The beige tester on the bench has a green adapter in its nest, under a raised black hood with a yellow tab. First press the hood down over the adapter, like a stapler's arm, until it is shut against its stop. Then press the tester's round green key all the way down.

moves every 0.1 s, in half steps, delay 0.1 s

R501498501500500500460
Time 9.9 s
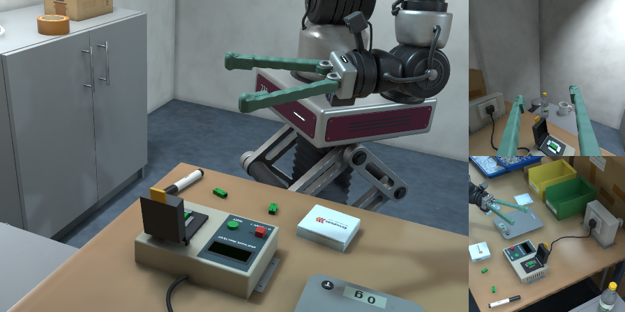C526 R502557423402507481480478596096e573471462

R496502496501496496460
R487508490504492490460
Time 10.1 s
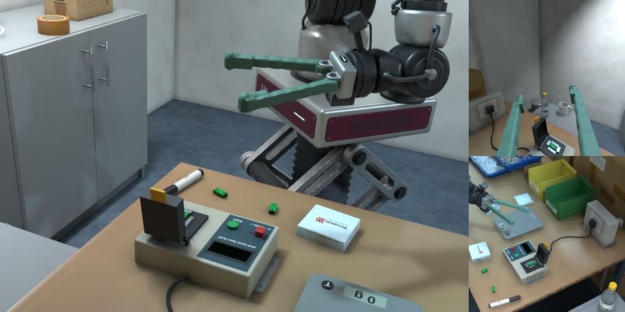C526 R501558423402508480479478595082e573470463

R477514483509488483460
R472518477511484477460
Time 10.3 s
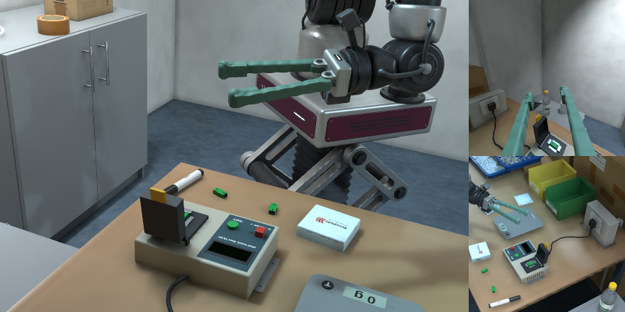C526 R500559422403512478476477594049e571469463

R470518476513480473460
R472520477513480473474
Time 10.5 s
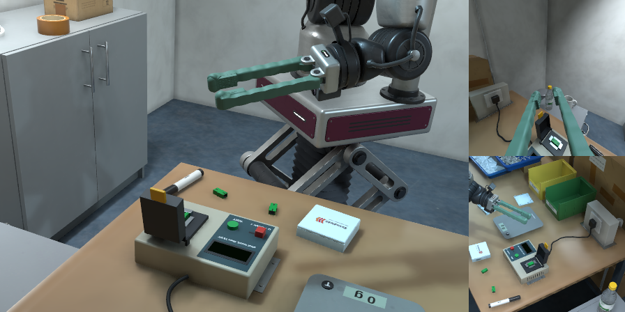C526 R496561419406522473468475591014e567466466

R472522477513480473500
R473522476514478472500
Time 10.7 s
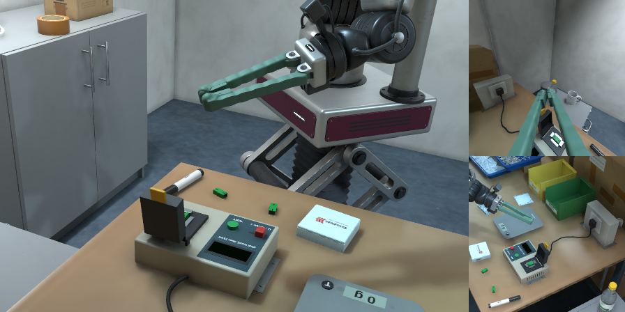C526 R493563417411532468459475588000e563462471

R473522476514478472500
R473522476514480475500
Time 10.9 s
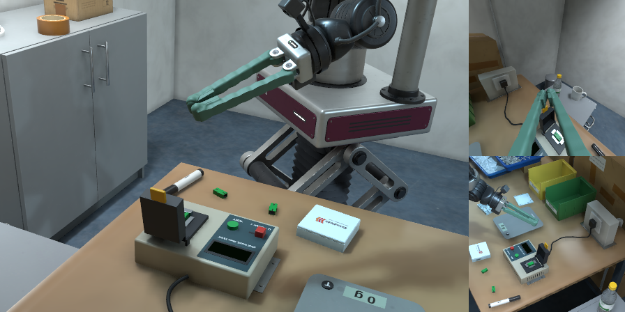C526 R488567413420546462447475581000e556458477

R475524474514480475500
R476524476514478472500
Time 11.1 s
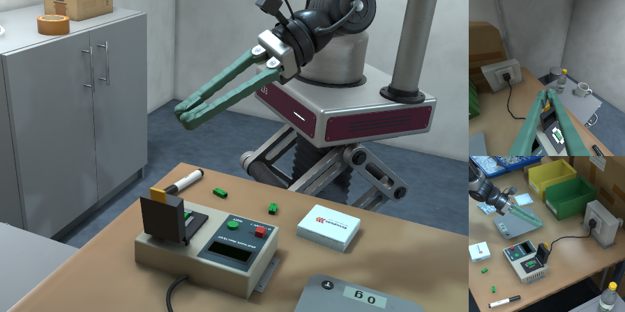C526 R486569411425553460442475577000e554457478

R473524479514478472500
R476526479513480473500
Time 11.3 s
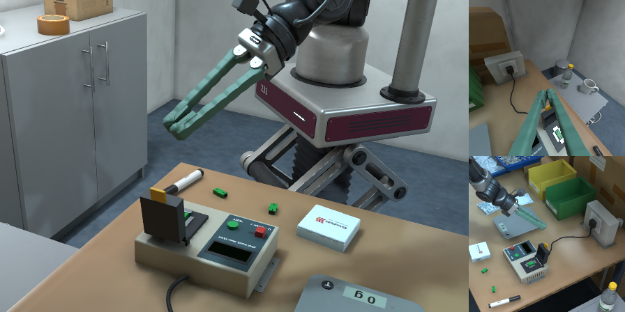C526 R482572409436564458431478569000e548456482

R477528477514480475500
R477528477516480473500
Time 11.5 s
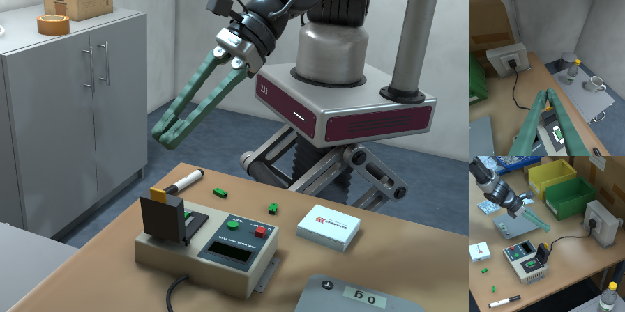C526 R480575407443570457427480565000e546456482

R479524479513482476500
R485520479509484480500
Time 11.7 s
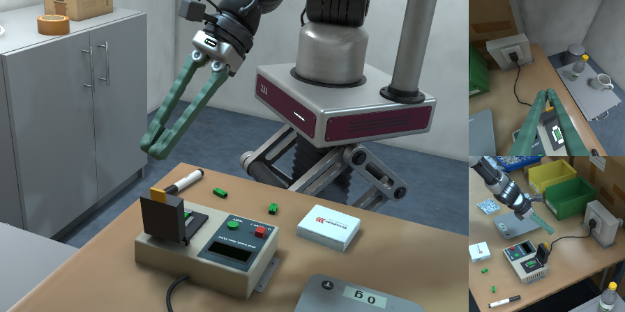C526 R477578405453578458420484558000e544458481

R492512486506490489500
hold
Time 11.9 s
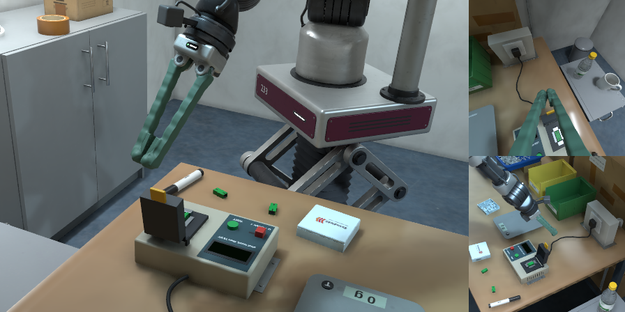C526 R475580403461582459417487554000e546460476

hold
hold
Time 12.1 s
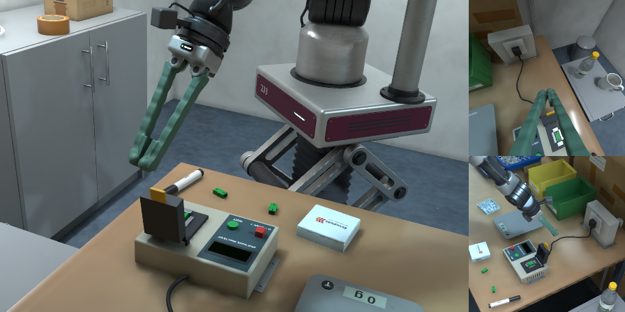C526 R475580403462583459416488553000e548461474

hold
hold
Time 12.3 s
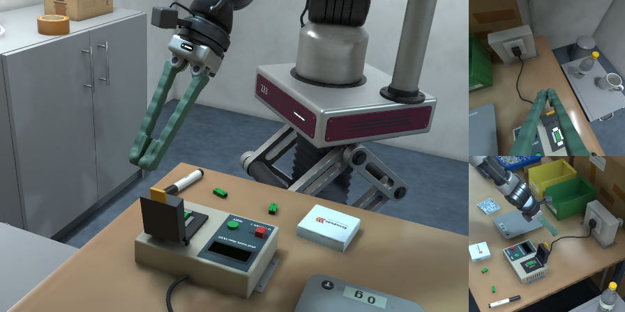C526 R474580403462583459416488553000e548461474

hold
R506500503
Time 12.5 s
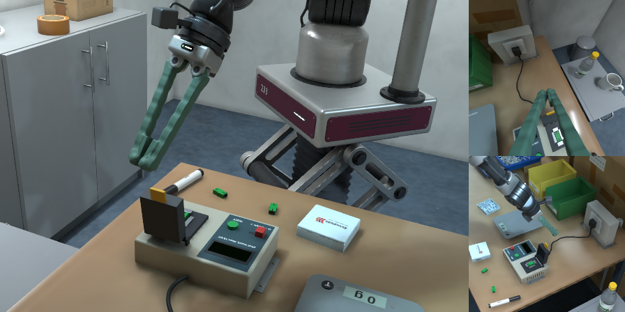C526 R475580403462583459416488553000e548461474

hold
R503498503
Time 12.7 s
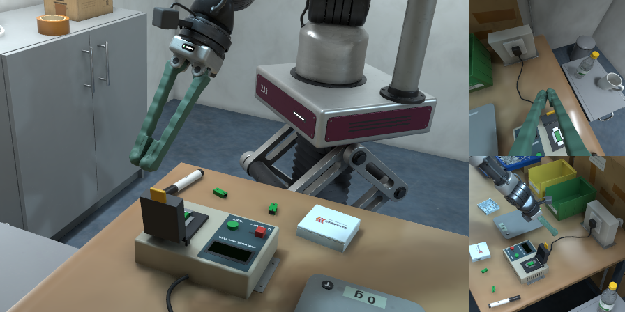C526 R475580403462583459416488553000e548461474

hold
hold
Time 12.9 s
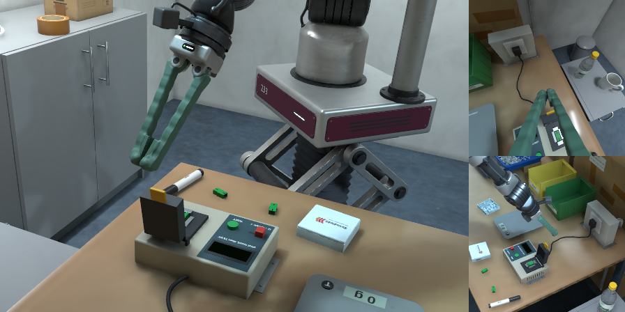C526 R475580403462583459416488553000e548461474

R503514500500498497500
R501532499501498496500
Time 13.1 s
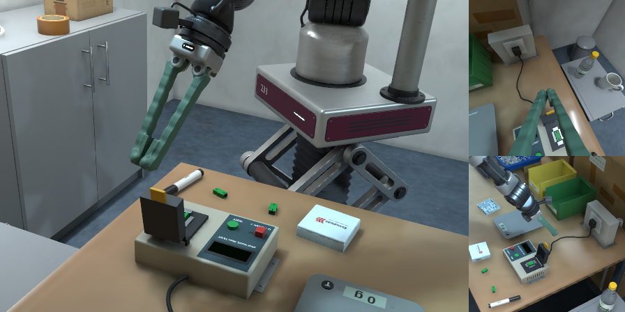C526 R475580403462583459416488553000e548461474

R499552499503496494500
R503564500504494493500
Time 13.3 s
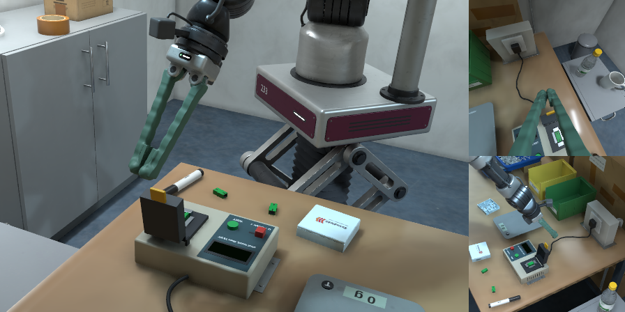C526 R475587402465584459415489551000e541464473

R507560513504496493500
R513548527504496493500
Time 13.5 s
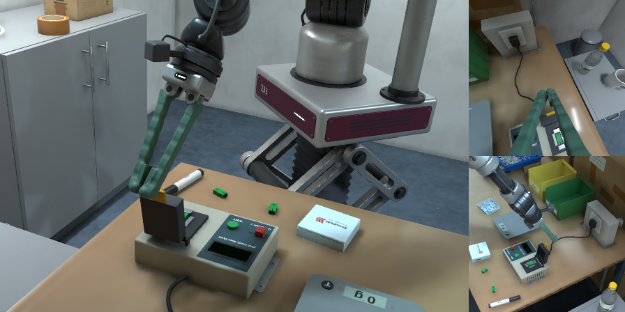C526 R475592403467586460414490550000e537465472

R520526545504494493500
R527510561504494493500
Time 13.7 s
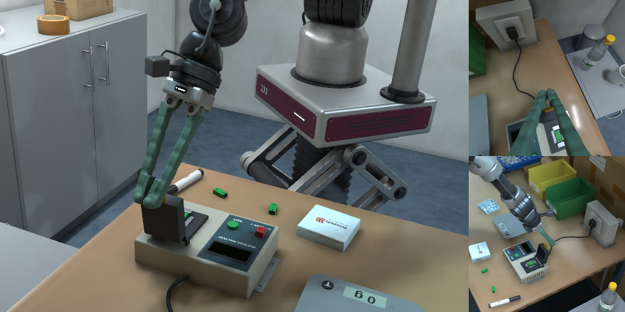C526 R477597407470587461413491548000e528466476

R531506571506494492500
R532512575507494490500
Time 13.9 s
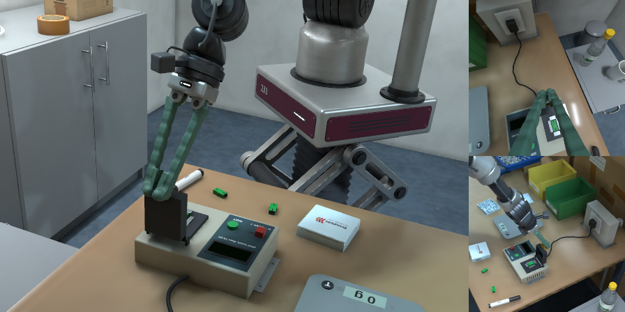C526 R479596412472588462412492546000e526465479

R532524572507494490500
R528534571506494492500
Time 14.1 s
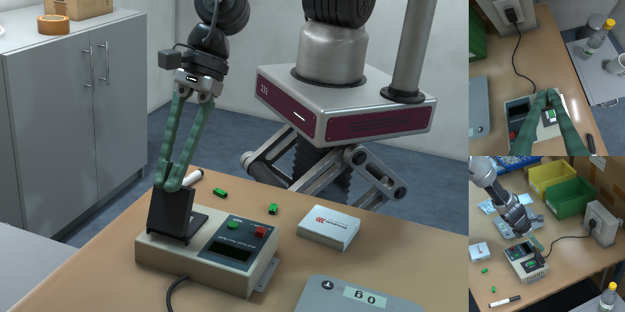C526 R482597419476590464410494544000e524462484

R525546562506494492500
R521554552504494490500e432540505
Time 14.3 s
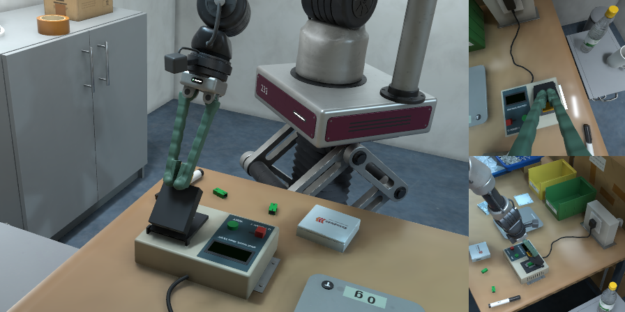C526 R485602428480592465409496541000e514464491

R518552535506494492500e443542494
R513542524504496493500e453540487
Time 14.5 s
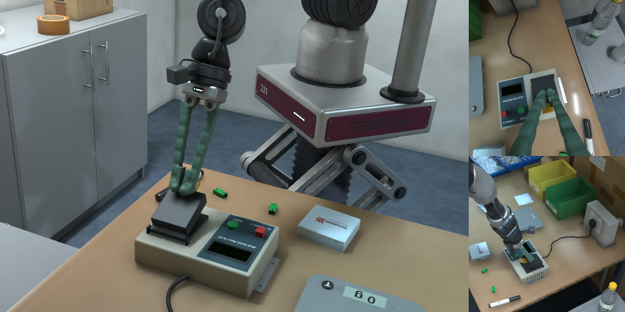C526 R487608432484593467408498539000e508467493

R507528513501498496500e469534483
R507520507501498499500e480528480
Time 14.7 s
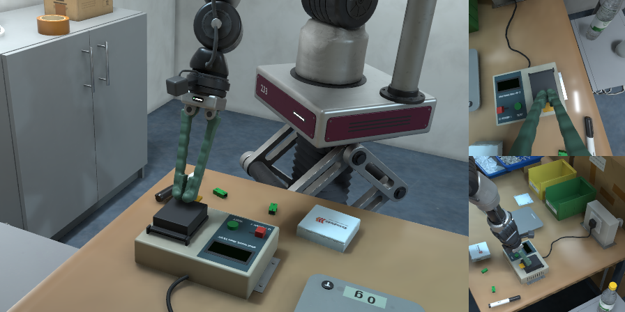C526 R487611433486593467408500538000e505469493

R504514504e486524480
Re489522480
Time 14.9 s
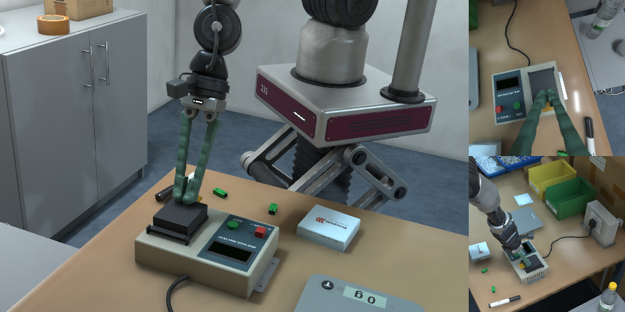C526 R487611433486593467407499538000e505470493

hold
hold
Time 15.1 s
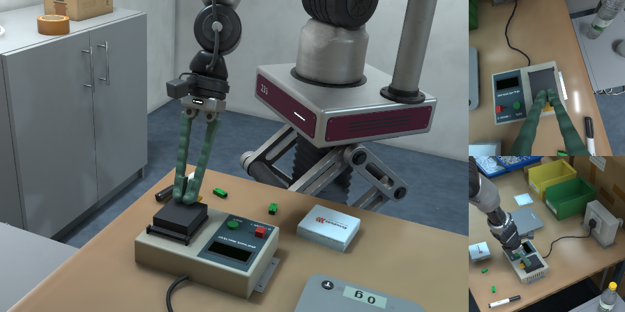C526 R487611433486593467407499538000e505469492

R508500503501500499500
R513486501
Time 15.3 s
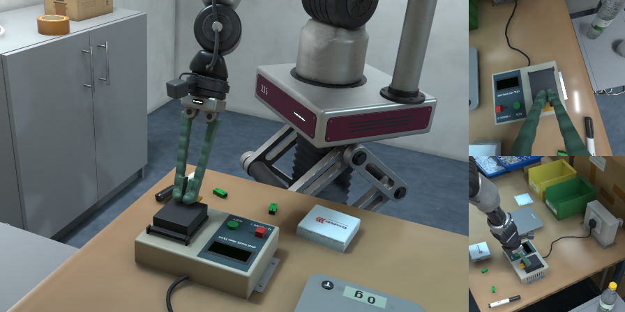C526 R487611433486594467407500538000e506469492

R527476496
R540472492
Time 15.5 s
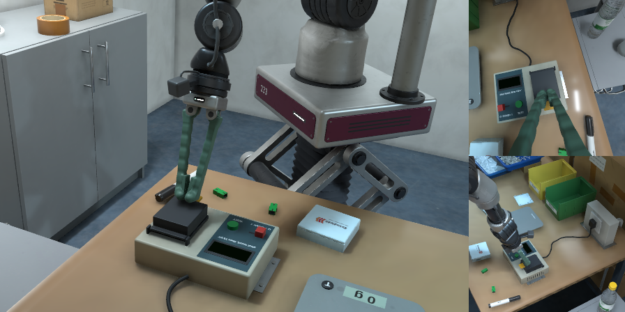C526 R489610433487594468407500538000e508468492

R555484487
R565498483501500499500
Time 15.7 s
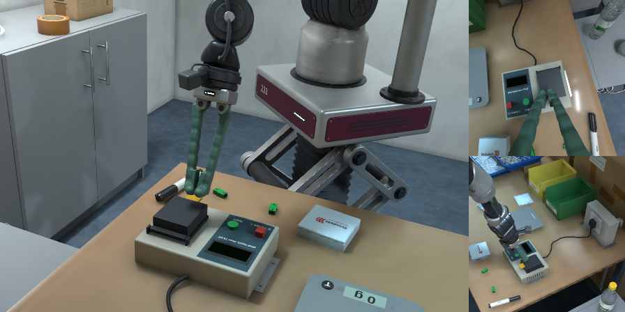C526 R493607431486594468407500538000e512465491

R564512485
R555524487
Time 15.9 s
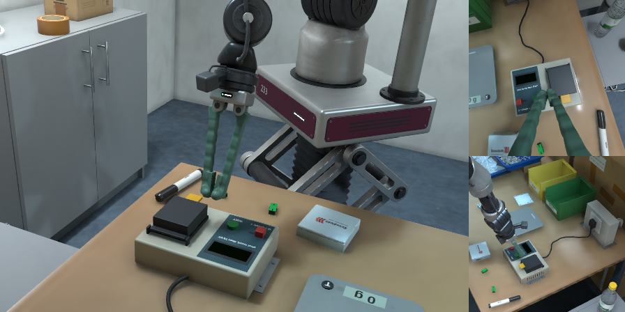C526 R500607429487594468407500538000e516464488

R537538494
R521544499500500500500
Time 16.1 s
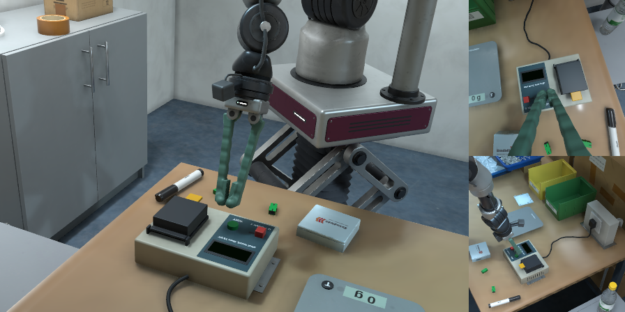C526 R506611428487594468407500538000e513468485

R510538501
R504526501
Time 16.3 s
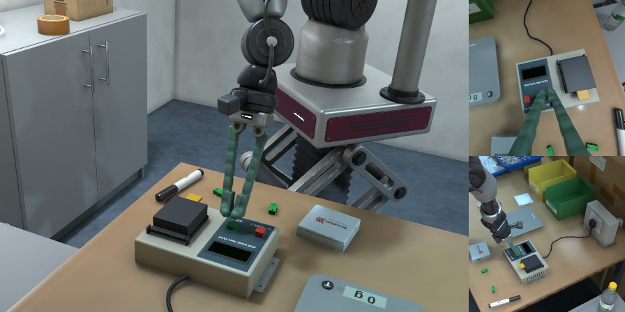C526 R507615427487594468407500538000e511471483

R503518500
R501516501
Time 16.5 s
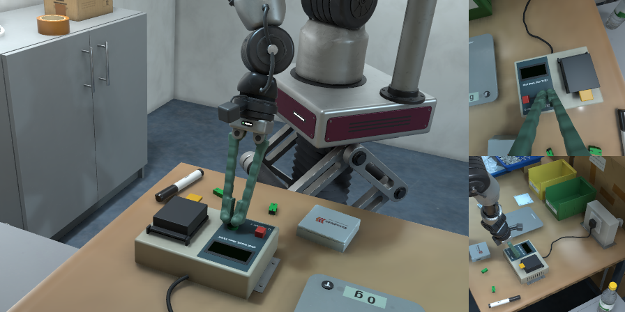C526 R507617427487594468407500538000e507474482

R501514501
hold
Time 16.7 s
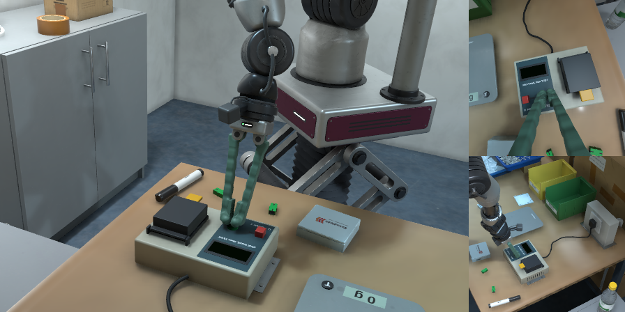C526 R507617427487594468407500538000e507475482

hold
R501498501
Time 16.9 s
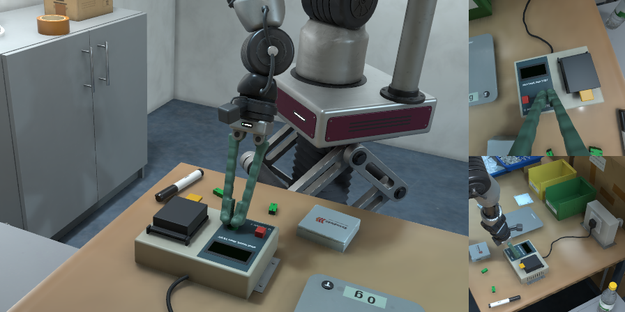C526 R507617427487594468407500538000e507475482

R503478503
R507446510
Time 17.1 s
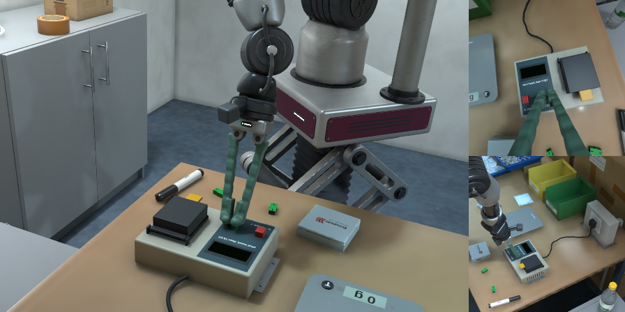C526 R507616427487594468407500538000e507474483

R513420521500500500540
R518412535500500500540
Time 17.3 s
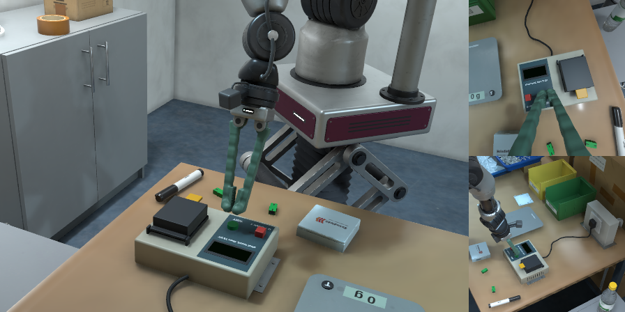C526 R507610429487594468407500538000e512469485

R522414548500500500540
R522428551500500500540
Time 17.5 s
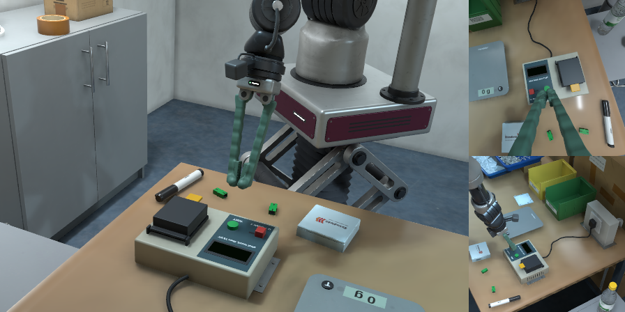C526 R509597434487594468407500537000e528456493

R520436545500500500540
R518450538500500500540e586474510
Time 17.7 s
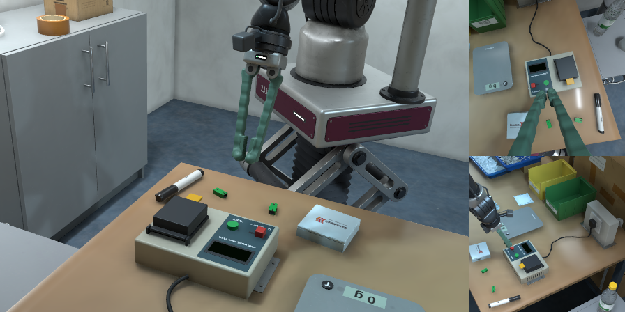C526 R511592438487594468407500538012e534452496

R517462531500500500540e552486507
R511476526503500500540e524496499
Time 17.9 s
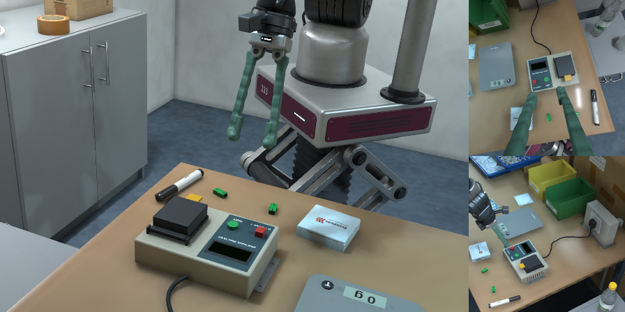C526 R513586441487594467407500537047e546448500

R506490511503500500539e501504484
hold
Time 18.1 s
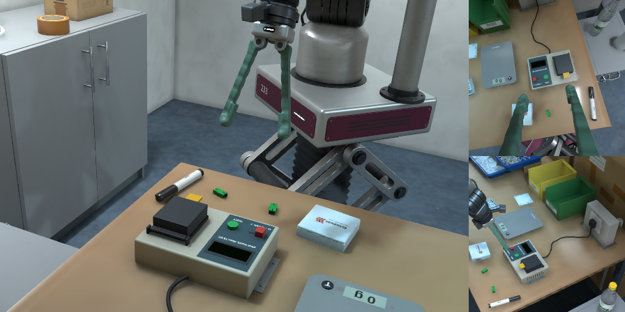C526 R513584444487594468407500537089e550446503

hold
hold
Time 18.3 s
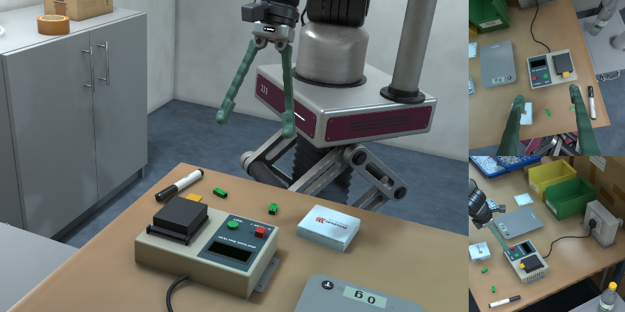C526 R513584444488594468407500538096e551446503

hold
hold
R503496497
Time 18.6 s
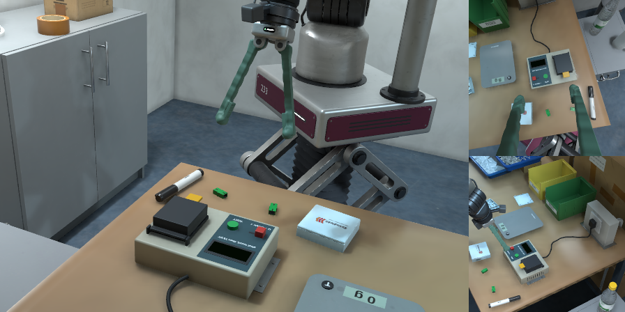C526 R513584444487594468407500537096e551446503

hold
hold
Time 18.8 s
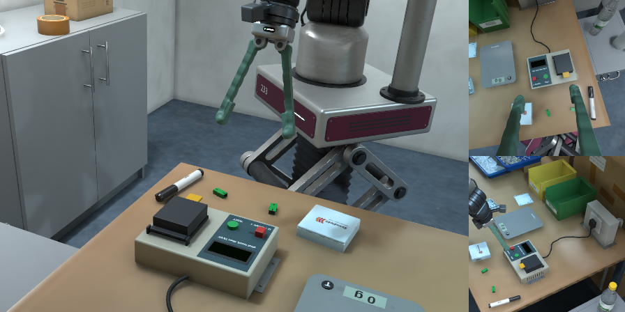C526 R513584443487594468407500537096e551446502

hold
hold
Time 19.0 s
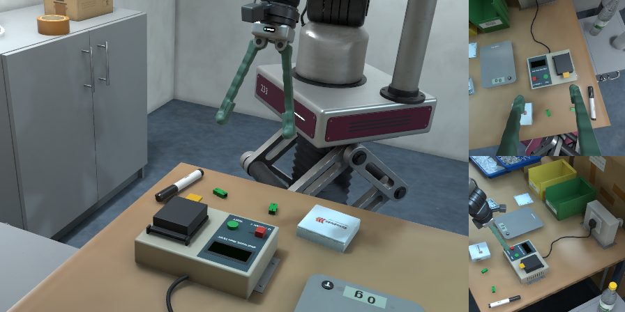C526 R513584443487594468407500537096e551446502

hold
hold
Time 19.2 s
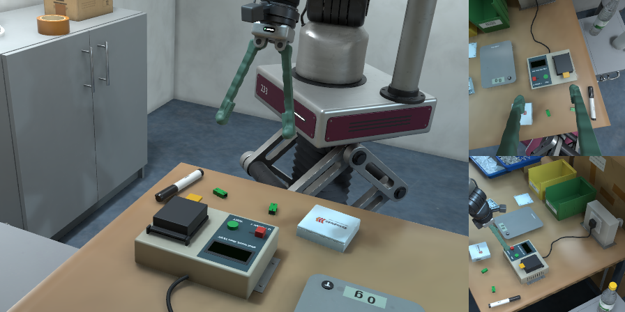C526 R513584443487594468407500537096e551446502

hold
hold
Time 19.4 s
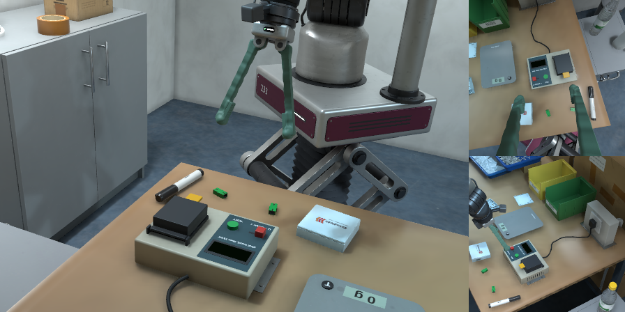C526 R513584443487594468407500537096e551446502

hold
hold
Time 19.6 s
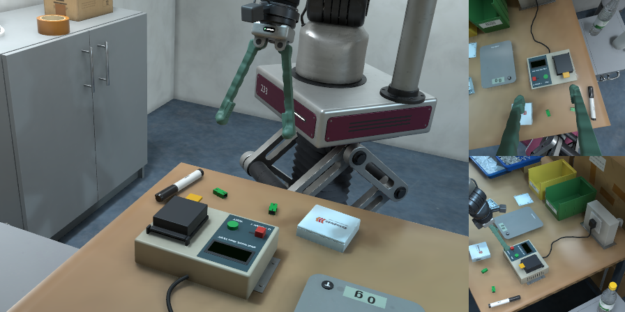C526 R513584443487594468407500537096e551446502

done
